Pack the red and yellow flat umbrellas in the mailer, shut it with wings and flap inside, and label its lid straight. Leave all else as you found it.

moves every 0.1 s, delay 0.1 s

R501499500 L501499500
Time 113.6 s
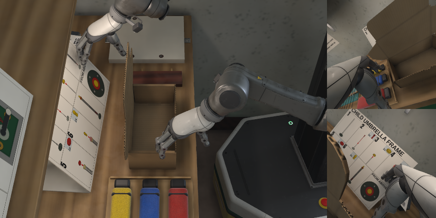C551 R451778529500600500402500482104t509490633i525612635m507613635r489613631e514710613 L511780450500600500598500518104t509510633i525388635m507387635r489387631e621746443

R501499501
B500501499
R501499502 B500502499
R500499502 B500504498
R500499502500499500500 B500505498
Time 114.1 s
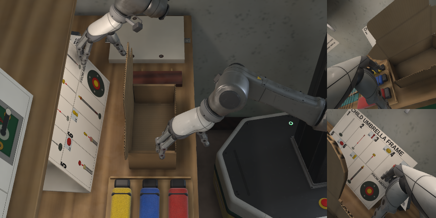C551 R451778529500600500402500482104t509490633i525612635m507613635r489613631e514710613 L511780449500600500598500518104t509510633i525388635m507387635r489387631e621746442

R500499502 B500506497
R500499502 B500507497
R499499503 B499508496
R499499504500499500500 B499508496
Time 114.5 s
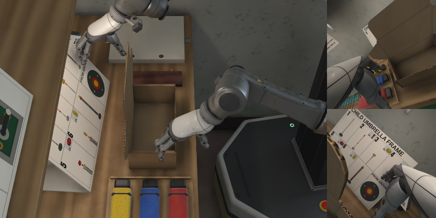C551 R451778529500600500402500482104t509490633i525612635m507613635r489613631e515709612 L510780448500600500598500517104t509510633i525388635m507387635r489387631e621746440

R499499504 B500509495
R499499504500499500500 B500511495
R498499505500499500500 B500512494
R499499505500498501500 B500513494
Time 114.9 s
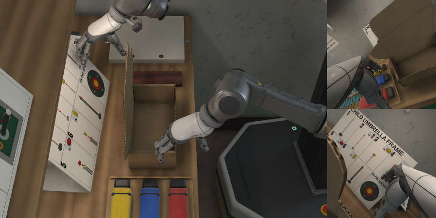C551 R451778529501600500402501482104t509490633i525612635m507613635r489613631e517709611 L510780445500600500599500516104t509510633i525388635m507387635r489387631e620746436

R499499506 B499513494
R498499506500499500500 B499514493
R498499506500499500500 B500515493
R498499506500498500500 B500515492
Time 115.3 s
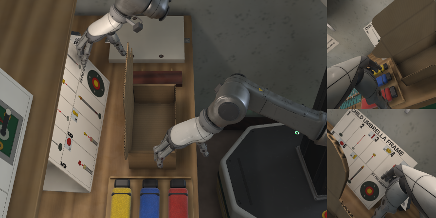C551 R451778529500600500402500482104t509490633i525612635m507613635r489613631e521708609 L510780441500600500599500514104t509510633i525388635m507387635r489387631e619746429

R497499506 B499515492
R497499507500499500500 B499516492
R498499507500498500500 B500517492
R498499507 B500517492
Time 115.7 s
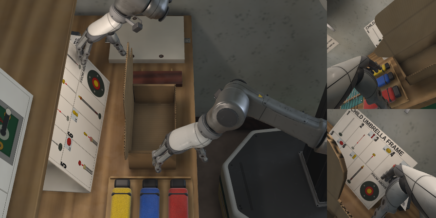C551 R451778529500600500402500482104t509490633i525612635m507613635r489613631e524707607 L509780438500600500599500511104t509510633i525388635m507387635r489387631e619746424

R497499507500498500500 B499517492
R497499507 B499517492
R498498507500498500500 B500517491
R498499507 B500517491
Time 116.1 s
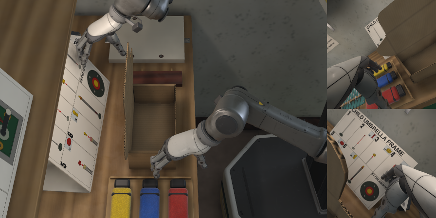C551 R451778529500600500402500482104t509490633i525612635m507613635r489613631e527706604 L508780433500600500600500509104t509510633i525388635m507387635r489387631e617746417

R497500508500499500500 B499518491
R497499507500498500500 B499517492
R498498506e498494504 B500517492
R498499507500499501500e498495503 B500517492
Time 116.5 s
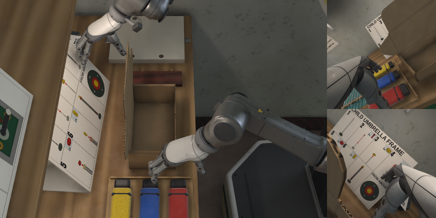C551 R451778529500600500402500482104t509490633i525612635m507613635r489613631e531704600 L507780428500600500600500506104t509510633i525388635m507387635r489387631e615746408

R498500507500498500500 B499516492
R498499506 B499515492
R498498506499499500500 B500515493
R498498506499499501500 B500515493
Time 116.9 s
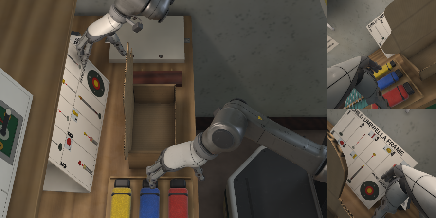C551 R451778529500600500402500482104t509490633i525612635m507613635r489613631e534702597 L506780424500600500600500504104t509510633i525388635m507387635r489387631e614746401

R498499505500498500500 B499514493
R498499505 B499513493
R498498506500499500500 B500512494
R499499506500499501500 B500511495
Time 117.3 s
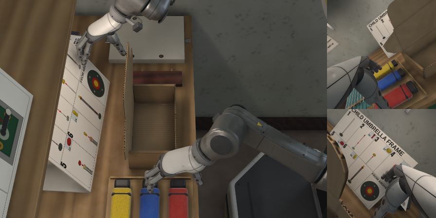C551 R451778529501600500402501482104t509490633i525612635m507613635r489613631e536701595 L505780421500600500600500502104t509510633i525388635m507387635r489387631e613746397

R499499505 B500511495
R499499504500499500500 B500510495
R499499503 B500509496
R500499502500499500500 B499507496
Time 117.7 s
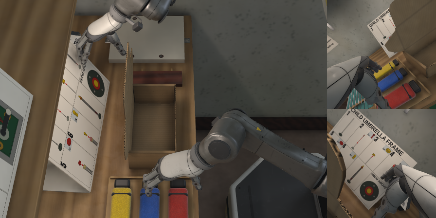C551 R451778529500600500402500482104t509490633i525612635m507613635r489613631e538700592 L504780418500600500600500500104t509510633i525388635m507387635r489387631e611746392

R500499502 B499506497
R500499503 B500506497
B500505498
B500503498
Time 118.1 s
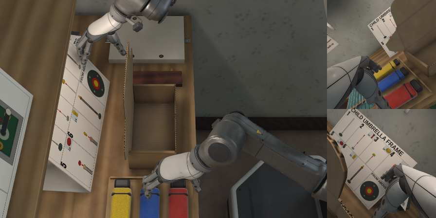C551 R451778530500600500402500482104t509490633i525612635m507613635r489613631e539700591 L504780417500600500600500500104t509510633i525388635m507387635r489387631e611746390

R501499500 B500502499
L501499501
R501499501
hold
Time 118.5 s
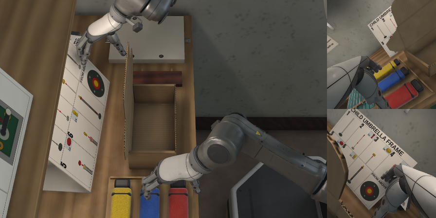C551 R451778529500600500402500482104t509490633i525612635m507613635r489613631e540700591 L503780417500600500600500499104t509510633i525388635m507387635r489387631e611746389

hold
hold
Re502505497
Re509518494
Re515529490
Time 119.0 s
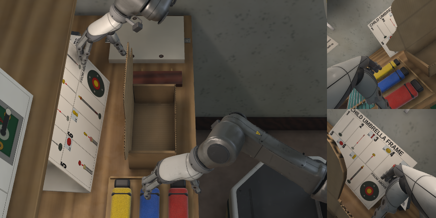C551 R451778529500600500402500482104t509490633i525612635m507613635r489613631e541703590 L503780417500600500600500499104t509510633i525388635m507387635r489387631e611746389

Re517534486
Re517533482
Re517533479
Re516532475
